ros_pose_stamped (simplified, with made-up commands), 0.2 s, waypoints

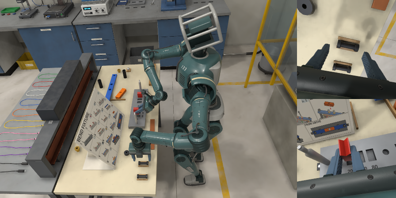R 425 108 83, 79 -1 -61, 0 -100 1, 20. L 370 458 57, 0 0 -100, -100 0 0, 74. Base. Camera 204 1107 1099, 10 -73 -67, -99 -6 -9
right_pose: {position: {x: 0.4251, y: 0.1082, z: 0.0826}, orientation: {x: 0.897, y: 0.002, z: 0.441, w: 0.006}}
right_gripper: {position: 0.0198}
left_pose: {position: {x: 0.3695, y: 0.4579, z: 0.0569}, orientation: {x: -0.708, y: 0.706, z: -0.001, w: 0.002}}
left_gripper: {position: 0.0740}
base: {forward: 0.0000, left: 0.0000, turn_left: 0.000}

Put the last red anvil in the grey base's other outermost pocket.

right_pose: {position: {x: 0.4254, y: 0.1083, z: 0.0711}, orientation: {x: 0.897, y: 0.000, z: 0.442, w: 0.005}}
right_gripper: {position: 0.0000}
left_pose: {position: {x: 0.3692, y: 0.4580, z: 0.0567}, orientation: {x: -0.708, y: 0.706, z: -0.001, w: 0.002}}
base: {forward: -0.0002, left: 0.0002, turn_left: 0.000}
